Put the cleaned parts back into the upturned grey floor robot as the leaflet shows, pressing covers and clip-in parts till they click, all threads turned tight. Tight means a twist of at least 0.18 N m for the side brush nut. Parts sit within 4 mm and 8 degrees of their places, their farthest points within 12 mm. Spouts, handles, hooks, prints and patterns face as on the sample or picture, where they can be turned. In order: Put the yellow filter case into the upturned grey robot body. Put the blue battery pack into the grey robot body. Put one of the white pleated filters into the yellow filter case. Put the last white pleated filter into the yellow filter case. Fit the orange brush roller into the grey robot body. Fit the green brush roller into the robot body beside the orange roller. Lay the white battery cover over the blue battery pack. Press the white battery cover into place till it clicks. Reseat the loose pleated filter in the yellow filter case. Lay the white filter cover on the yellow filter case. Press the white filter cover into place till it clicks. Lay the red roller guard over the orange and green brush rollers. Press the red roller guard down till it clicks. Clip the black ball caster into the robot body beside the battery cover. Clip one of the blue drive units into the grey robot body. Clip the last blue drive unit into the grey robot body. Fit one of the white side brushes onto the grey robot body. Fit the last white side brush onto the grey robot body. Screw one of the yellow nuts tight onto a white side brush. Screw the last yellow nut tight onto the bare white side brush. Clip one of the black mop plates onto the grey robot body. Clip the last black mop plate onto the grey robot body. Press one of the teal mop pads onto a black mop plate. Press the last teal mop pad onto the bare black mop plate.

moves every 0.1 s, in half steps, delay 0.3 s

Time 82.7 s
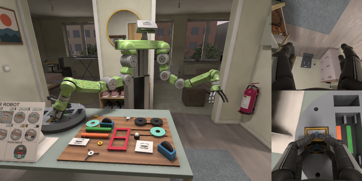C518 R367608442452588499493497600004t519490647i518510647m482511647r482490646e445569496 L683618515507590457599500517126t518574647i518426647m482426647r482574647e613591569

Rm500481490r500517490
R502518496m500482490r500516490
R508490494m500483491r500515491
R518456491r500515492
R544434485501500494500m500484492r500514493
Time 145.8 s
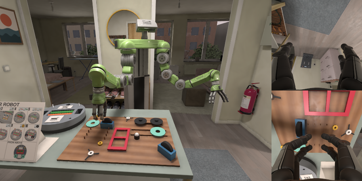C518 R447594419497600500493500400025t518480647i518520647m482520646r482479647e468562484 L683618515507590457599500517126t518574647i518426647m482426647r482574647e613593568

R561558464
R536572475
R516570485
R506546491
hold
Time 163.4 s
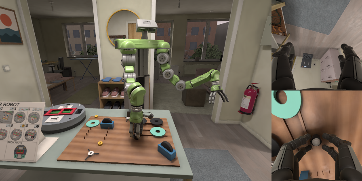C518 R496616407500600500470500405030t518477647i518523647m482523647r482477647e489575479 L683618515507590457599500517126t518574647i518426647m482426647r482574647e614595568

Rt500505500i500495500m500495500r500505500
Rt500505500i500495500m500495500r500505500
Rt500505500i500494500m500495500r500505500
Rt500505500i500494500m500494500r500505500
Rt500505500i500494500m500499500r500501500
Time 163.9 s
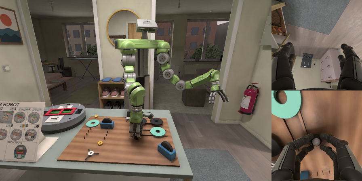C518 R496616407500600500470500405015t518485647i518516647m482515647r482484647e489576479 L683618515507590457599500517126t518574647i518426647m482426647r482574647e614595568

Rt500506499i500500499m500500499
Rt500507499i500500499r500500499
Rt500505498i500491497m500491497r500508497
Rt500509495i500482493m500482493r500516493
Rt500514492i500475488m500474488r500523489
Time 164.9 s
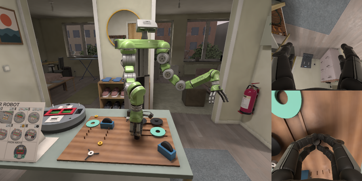C518 R496615407500600500470500405000t520496645i518507646m482506645r482489646e489575479 L683618515507590457599500517126t518574647i518426647m482426647r482574647e614595568

R442430513502496499500r500518492e478414531 Le506502505
R422452519503496500500t498508496i500483492e470432540 Le506502505
R405474524501494502500t498510495i500481490m500485492r500520490
R398492527501492502500t498511494i500479489m500483491r500522489
R396502528503492500500t498512493i500477487m500481489r500524487
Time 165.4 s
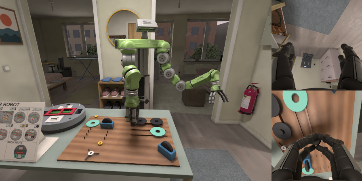C518 R489593410500600499472499404000t520496645i518507646m482505645r482489647e485556480 L683618515507590457599500517126t518574647i518426647m482426647r482574647e615596568

R397504530502492499500
R398506531500492500500i500477488
R398506534501494502500t498509495i500480490m500489494r500521490e468498537
R399506536501494502500t498511495i500478489m500488494r500523489e468498534
R400504537501492502500t498509496i500480490m500490495r500521490e468498534
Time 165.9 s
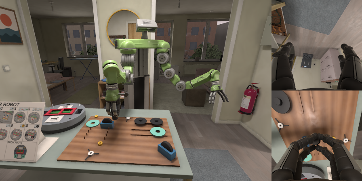C518 R462589419501600500478500402000t521497644i518507646m482500643r482489647e474552488 L683617515507590457599500517126t518574647i518426647m482426647r482574647e615596568

R401504542501492502500t498508496i500482491m500492496r500519491
R401504545503494500500i500483492r500518492
R403504548503494500500i500482491r500519491
R406506551501492502500i500483492r500518492
R407506553501492502500i500482491r500519491
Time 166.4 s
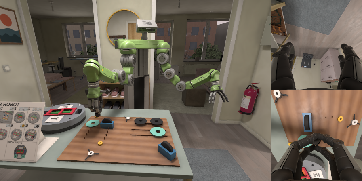C518 R435589430500600499485499401000t521497645i518507646m482500643r482489647e463553494 L683618515507590457599500517126t518574647i518426647m482426647r482574647e615597568

R409504556501494502500i500483492m500492496r500518492
R412504559501494502500
R414506565500492500500
R417504570500492500500
R421504572501494502500
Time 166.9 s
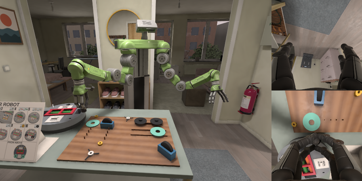C518 R410589446500600500491500400000t521497645i518507646m482500643r482489647e453552501 L683617515507590457599500517126t518574647i518426647m482426647r482574647e615597568

R427504575501494502500
R429506579501494502500i500481491m500491495r500519491
R430504580501494502500i500483492m500492496r500518492
R430504580503492500500t498509496i500480491m500490495r500520490
R430504580503492500500t498508496i500483492m500492496r500518491
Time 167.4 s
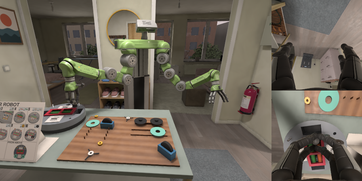C518 R388589466500600499498499400000t521497645i518507646m482500643r482489647e445551509 L683617515507590457599500517126t518574647i518426647m482426647r482574647e615597568

R429508579501494502500t498509496i500480490m500490495r500520490
R431514577500494500500t498508496i500482491m500492496r500518491
R444530565500494500500t498509495i500480490m500490495r500521490
R463550540t498509496i500481491r500520491
R480550517t498510495i500479489m500489494r500522489
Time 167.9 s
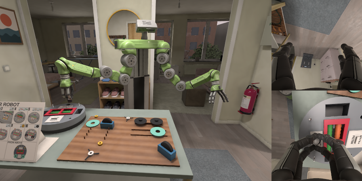C518 R369589489500600500505500400000t521497645i518507647m482500643r482489647e435549517 L683617515507590457599500517126t518574647i518426647m482426647r482574647e615597567

R492528503501500502500t498509496i500481491m500491496r500520491
Rt498508496i500482491m500492496r500519491
hold
hold
R492510493498500501500
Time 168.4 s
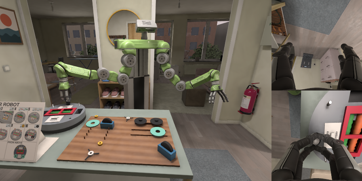C518 R361598500500600500508500400000t521497645i518507647m482500643r482490647e431553521 L683617515507590457599500517126t518574647i518426647m482426647r482574647e615597567

R491516492497498502500
R494514492
hold
hold
hold
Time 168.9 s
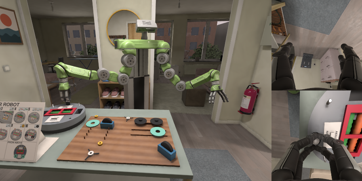C518 R360599499499600499508499400000t521497645i518507647m482500643r482490647e431555521 L683617515507590457599500517126t518574647i518426647m482426647r482574647e615597567

hold
hold
R496504498
hold
R496504498
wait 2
R498506497498500501500
R498508497498502501500
R499512498
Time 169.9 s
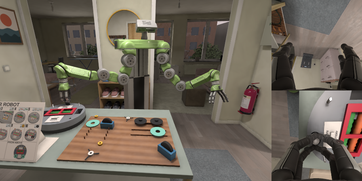C518 R360599499499600498509498400000t521497645i518507647m482500643r482490647e431555521 L683617515507590457599500517126t518574647i518426647m482426647r482574647e615597567

R498516497
R498520497499500498500t498509496i500481491m500490495r500520491
R495526496t498511494i500479489m500488493r500522489
R495524496t498512493i500476487m500486492r500524487
Rt498511495i500479489m500488494r500522489
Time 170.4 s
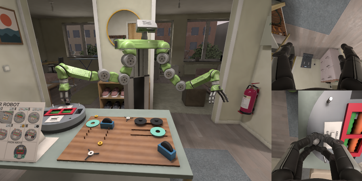C518 R360600499498600497508497400000t521497645i518507647m482500643r482490647e431556522 L684618515507590457599500517126t518574647i518426647m482426647r482574647e615597567

Rt498512493i500476487m500486492r500524487
Rt498513493i500475487r500525487
R495506496
R495514496
R495522496m500486492
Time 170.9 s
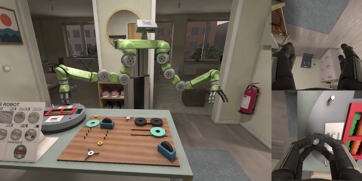C518 R360603499499600497508497400000t521497645i518507647m482500643r482490647e431558522 L683618515507590457599500517126t518574647i518426647m482426647r482574647e615597567

R495532496
R494540495
R494548495
R495554496
R494554495
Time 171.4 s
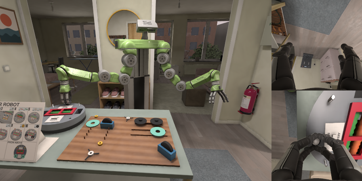C518 R360604499498600496507497400000t521497645i518507647m482499643r482490647e431559522 L684618516507590457599500517126t518574647i518426647m482426647r482574647e615597567

R494552495
R494540495
R494526495
R494512495
R494500495
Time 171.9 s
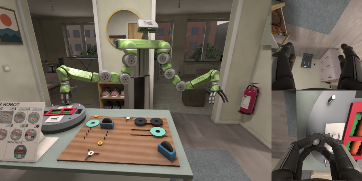C518 R360604499497600496508496400000t521497645i518507647m482499642r482490647e431560522 L684618516507590457599500517126t518574647i518426647m482426647r482574647e615597567

R495498496
hold
hold
Rt498512493i500476487r500525487
Rt498505496i500485491m500495497r500517491
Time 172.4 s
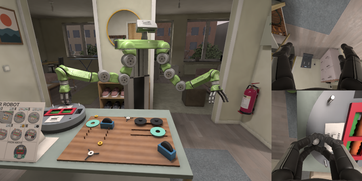C518 R360604499499600497507497400000t521497645i518507647m482499642r482490647e431559522 L683617515507590457599500517126t518574647i518426647m482426647r482574647e615597567

Rt498491500i500502497m500511502r500500497
Rt499482502i500514500m500522504r500489500
Rt499482502i500516501m500522504r500487500
Rt498481503r500487501
Rt498493501r500494500
Rt499499500m500502500r500499500
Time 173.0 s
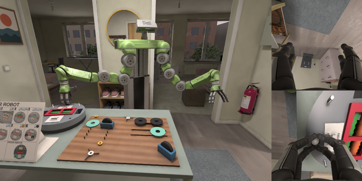C518 R360604498499600497507497400002t521492644i518510645m482508644r482487646e431559522 L683617515507590457599500517126t518574647i518426647m482426647r482574647e615597567

R498500494
R507478480
R518456461t500501500
R533460435500504500500
R545476416502508499500
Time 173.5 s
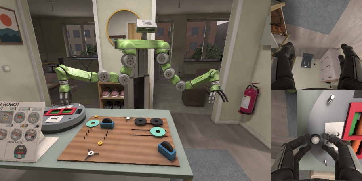C518 R360603499499600497508497400030t519476647i518523647m482522647r482476647e431558522 L683617515507590457599500517126t518574647i518426647m482426647r482574647e615597567

R550492407502508499500
R553502405502508499500
R557506407502508499500
R560504410500508500500
R565504413499508498500
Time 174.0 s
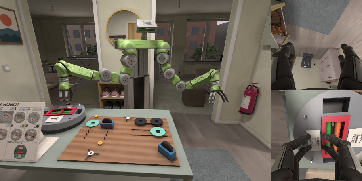C518 R370594482498600498503498400030t519477647i518523647m482522646r482477647e436555515 L683618515507590457599500517126t518574647i518426647m482426647r482574647e615597567

R570504417500508497500
R578506424502508499500
R583506430500508500500
R587504439499508498500e549498496
R592506446500508497500e551494502
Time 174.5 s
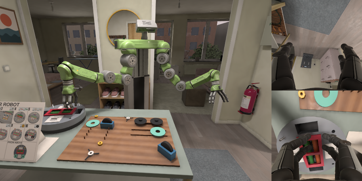C518 R388594459499600499495499400030t519477647i518523647m482522646r482477647e443557504 L683617515507590457599500517126t518574647i518426647m482426647r482574647e615597567

R598506457500506497500e553498508
R599506465500506497500e555502514
R601504471502508499500e557498520
R604506475502508499500e554498519
R602510476500508497500e550500520
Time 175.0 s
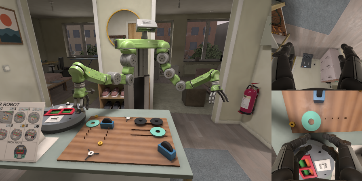C518 R414594444499600499488499401030t519477647i518523647m482522646r482477647e455559500 L683618515507590457599500517126t518574647i518426647m482426647r482574647e615596568

R595518476500508497500e544504519
R576530481502506499500e538510521
R552542486e527520520 Le508500507
R526532491
hold
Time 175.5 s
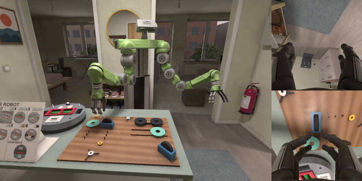C518 R442595438499600499481499402030t519477647i518523647m482522646r482477647e468562502 L683618515507590457599500517126t518574647i518426647m482426647r482574647e615597568

hold
hold
hold
hold
R500506493
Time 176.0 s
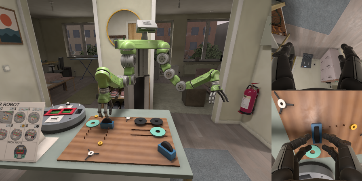C518 R449600437499600500480500402030t519477647i518523647m482522646r482477647e471566502 L683617515507590457599500517126t518574647i518426647m482426647r482574647e615597567

hold
hold
hold
R501522494500498500500
R502536493
R501538494500498500500
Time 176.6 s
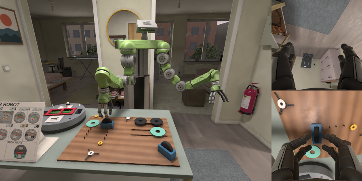C518 R449600437500600500480500402030t519477647i518523647m482522646r482477647e471566502 L683617515507590457599500517126t518574647i518426647m482426647r482574647e615597567

R499534496
R498534497
R498532497
R499522496
hold
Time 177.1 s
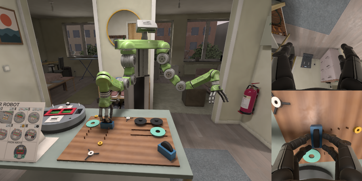C518 R450607437500600500481500402030t519477647i518523647m482522646r482477647e471572503 L683618515507590457599500517126t518574647i518426647m482426647r482574647e615597567

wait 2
Rt500505500i500494500m500495500r500505500
hold
Rt500505500i500494500r500505500
Rt500505500i500494500m500495500r500505500
Rt500505500i500494500m500495500r500505500
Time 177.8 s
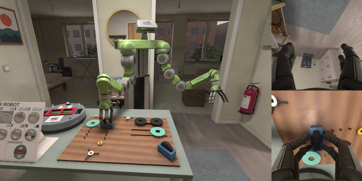C518 R450610437500600500481500402028t519478647i518522647m482522646r482478647e472575503 L683618515507590457599500517126t518574647i518426647m482426647r482574647e615597567

Rt500505500i500494500m500495500r500505500
Rt500501500i500498499m500499500r500501500
Rt500507497i500489495m500491496r500509496
Rt500513494i500481491m500482492r500518492
Rt500517492i500475488m500477489r500523489
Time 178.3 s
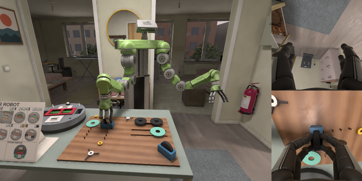C518 R450610437500600500481500402014t519485648i518515648m482515647r482484647e472575503 L683617515507590457599500517126t518574647i518426647m482426647r482574647e615597567

R495486494
R488450494
R474430492500498500500
R460432490500494500500
R454450489502484499500
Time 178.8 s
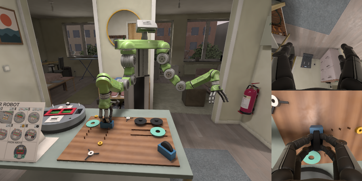C518 R449607437500600500481500402012t519486646i518514647m482514646r482486646e471574503 L683618515507590457599500517126t518574647i518426647m482426647r482574647e615597567

R460472490502472499500
R464488489500466500500
R464494489498464501500
R458496491500462500500
R453500490500462500500
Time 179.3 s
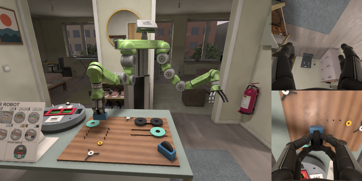C518 R440593435500600500497500400012t519486646i518514647m482514646r482486646e467559499 L683617515507590457599500517126t518574647i518426647m482426647r482574647e615597568

R447502490500464500500
R446504491500464500500
R446504495498462501500
R450504503500462503500
R453504510501462502500e488488517
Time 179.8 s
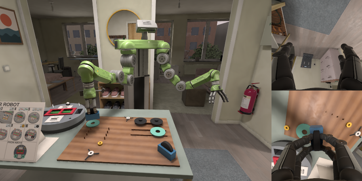C518 R428591434501600500531500405012t519486646i518514647m482514646r482486646e461555496 L683617515507590457599500517126t518574647i518426647m482426647r482574647e615597568

R455504514500462500500e489490518
R458504517500462500500e490492523
R458504521501464502500e494496525
R461504524501464502500e494494529
R463504528500462500500e496494531
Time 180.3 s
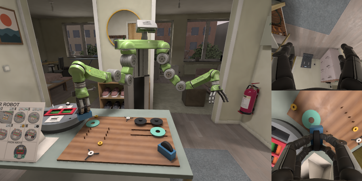C518 R415591437500600500563500422012t519486646i518514647m482514646r482486646e455553495 L683617515507590457599500517126t518574647i518426647m482426647r482574647e615597568

R466504531500462500500e497496532
R468504534501462502500e500498533
R468504537501462502500e500502533 Le505498506
R470504540502462499500e500500537
R472506543502462499500e503496538
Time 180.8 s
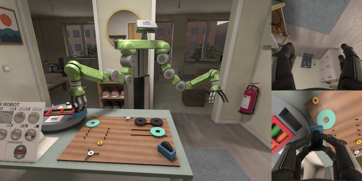C518 R405591446500600500586500449012t519486646i518514647m482514646r482486646e451553499 L683618515507590457599500517126t518574647i518426647m482426647r482574647e615597568

R474506545502462499500e504498539
R473504548501462502500e504500539
R473504548501464502500e507496540
R477504542502466499500e506494535
R482504533502472499500e504498529 Le505498506
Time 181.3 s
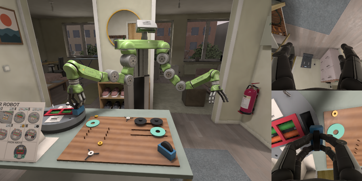C518 R398592459500600500599500483012t519486646i518514647m482514646r482486646e449555506 L683618515507590457599500517126t518574647i518426647m482426647r482574647e615597568

R487504522500482500500
hold
R496504498503498500500
hold
hold
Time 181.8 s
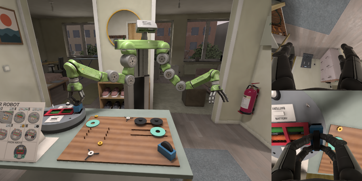C518 R394592469500600499600500507012t519486646i518514647m482514646r482486646e449557512 L683617515507590457599500517126t518574647i518426647m482426647r482574647e615597567

R498512497
R498518497499500498500
R498520497
R498520497
R498522497
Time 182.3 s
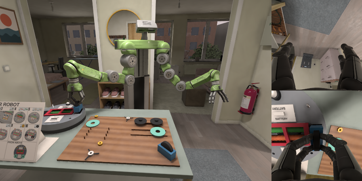C518 R394593469500600501600500508012t519486646i518514647m482514646r482486646e449557512 L683617515507590457599500517126t518574647i518426647m482426647r482574647e615597567

R498524497
hold
hold
R499504496
hold
